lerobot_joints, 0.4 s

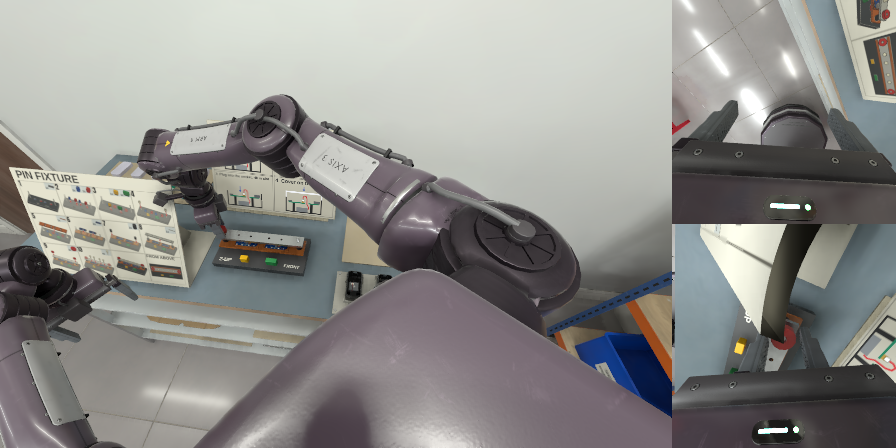R joints 90 10 -122 40 -68 24 66, 642 -180 96, 0 0 -100, 87 -50 0, 38. L joints 39 -8 1 63 -28 -104 32, 621 128 107, 0 0 -100, 0 -100 0, 110. Torso joints 777. Base. Head -49 52. Camera 107 -58 682, 40 -47 -79, -76 -65 0
{"right_j1.pos": 89.9, "right_j2.pos": 9.5, "right_j3.pos": -122.0, "right_j4.pos": 40.3, "right_j5.pos": -67.9, "right_j6.pos": 23.7, "right_j7.pos": 65.5, "right_grip.pos": 34, "left_j1.pos": 38.8, "left_j2.pos": -7.8, "left_j3.pos": 0.5, "left_j4.pos": 63.5, "left_j5.pos": -28.1, "left_j6.pos": -103.8, "left_j7.pos": 31.8, "left_grip.pos": 100, "t1.pos": 777.4, "forward.pos": 0.0, "left.pos": 0.0, "turn_left.pos": 0.0, "pan.pos": -49.5, "tilt.pos": 51.7}

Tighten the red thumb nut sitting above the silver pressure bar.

{"right_j1.pos": 92.0, "right_j2.pos": 9.3, "right_j3.pos": -127.5, "right_j4.pos": 43.3, "right_j5.pos": -64.0, "right_j6.pos": 27.5, "right_j7.pos": 44.6, "right_grip.pos": 34, "left_j1.pos": 38.8, "left_j2.pos": -7.8, "left_j3.pos": 0.5, "left_j4.pos": 63.5, "left_j5.pos": -28.1, "left_j6.pos": -103.9, "left_j7.pos": 31.8, "left_grip.pos": 100, "t1.pos": 777.1, "forward.pos": 0.0, "left.pos": 0.0, "turn_left.pos": 0.0, "pan.pos": -49.5, "tilt.pos": 51.7}
